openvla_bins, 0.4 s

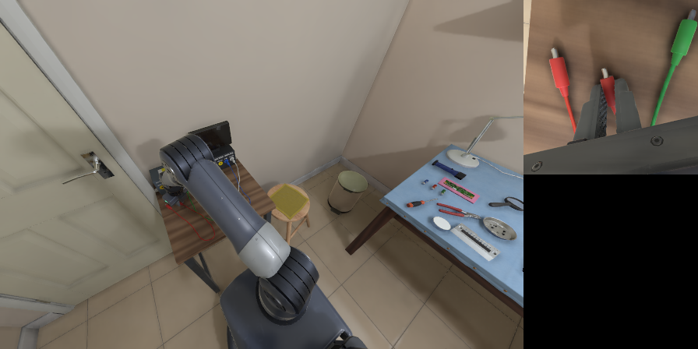R -407 138 865, -23 56 79, 48 -65 60, 12. Base. Camera 743, 0 -68 -73

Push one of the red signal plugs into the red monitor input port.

133 99 104 128 129 129 0 128 128 128
